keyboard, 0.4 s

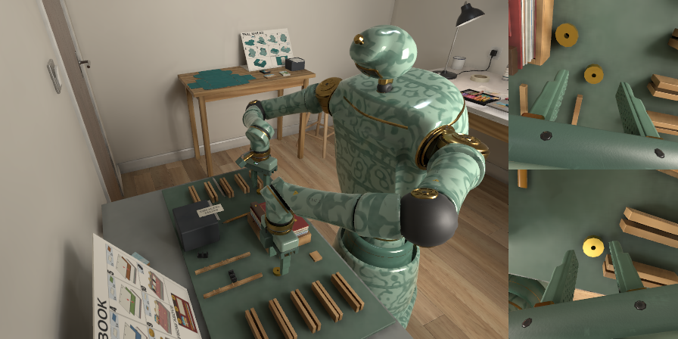R 7 657 910, 0 100 0, -81 -1 58, 37. L 47 641 556, 0 100 1, 40 1 -92, 55. Base. Camera 699, -1 54 84, 100 2 0

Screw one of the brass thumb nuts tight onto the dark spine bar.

R> a1 f18 x37
